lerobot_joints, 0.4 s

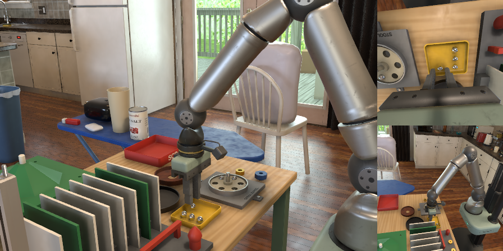R joints 3 21 16 122 -10 38 19, 450 76 42, 0 0 -100, 0 100 0, 24. Torso joints 365. Base. Camera -58 817 533, 54 -78 -32, -83 -56 -2
{"j1.pos": 3.3, "j2.pos": 21.1, "j3.pos": 16.1, "j4.pos": 122.2, "j5.pos": -9.8, "j6.pos": 37.8, "j7.pos": 19.3, "grip.pos": 22, "t1.pos": 364.8, "forward.pos": 0.0, "left.pos": 0.0, "turn_left.pos": 0.0}

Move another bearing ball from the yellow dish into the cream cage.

{"j1.pos": 3.0, "j2.pos": 22.3, "j3.pos": 15.7, "j4.pos": 122.6, "j5.pos": -10.3, "j6.pos": 36.2, "j7.pos": 19.8, "grip.pos": 22, "t1.pos": 364.8, "forward.pos": 0.0, "left.pos": 0.0, "turn_left.pos": 0.0}
